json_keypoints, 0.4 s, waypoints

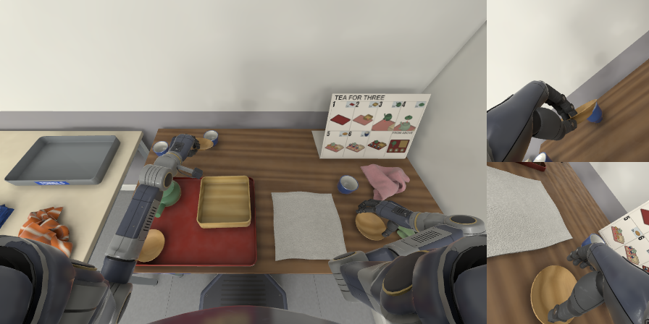R 316 -475 55, 2 1 -100, 83 56 3, 90, tips 15 -6 125, 21 100 126, 4 99 125, -12 100 121, -28 98 106. L 568 188 174, 53 -10 -84, -83 16 -54, 0, tips 15 -39 125, 24 -53 126, 7 -54 125, -10 -43 56, -22 -42 51. Base. Head 0 54. Camera 105 -1 731, 58 0 -81, 0 -100 0
{"right": {"points": [313.1, -476.1, 174.8, 270.3, -505.8, 53.5, 361.4, -443.7, 56.2], "thumb": [15.0, -5.8, 124.6], "index": [21.1, 99.7, 125.6], "middle": [4.0, 99.3, 125.3], "ring": [-12.4, 99.8, 121.3], "little": [-27.7, 98.2, 105.6]}, "left": {"points": [504.4, 200.0, 275.5, 559.3, 189.7, 168.8, 575.8, 186.5, 179.5], "thumb": [15.3, -39.3, 124.8], "index": [23.9, -53.3, 125.6], "middle": [6.5, -54.4, 125.4], "ring": [-10.2, -42.8, 55.5], "little": [-21.9, -41.8, 50.6]}, "base": [0.0, 0.0, 0.000], "head": [-0.002, 0.951]}

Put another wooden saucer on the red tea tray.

{"right": {"points": [313.1, -475.7, 175.0, 270.1, -505.5, 53.6, 361.5, -443.3, 56.4], "thumb": [15.2, -6.1, 124.5], "index": [21.2, 99.6, 125.7], "middle": [4.0, 98.9, 125.1], "ring": [-12.4, 99.9, 121.3], "little": [-27.6, 99.7, 104.7]}, "left": {"points": [406.6, 177.7, 278.5, 449.9, 142.8, 171.7, 462.9, 132.0, 182.4], "thumb": [17.2, -50.7, 121.0], "index": [21.9, -46.3, 122.9], "middle": [5.9, -48.5, 122.7], "ring": [-10.6, -42.3, 56.0], "little": [-21.2, -41.0, 51.4]}, "base": [-0.1, 0.1, 0.000]}
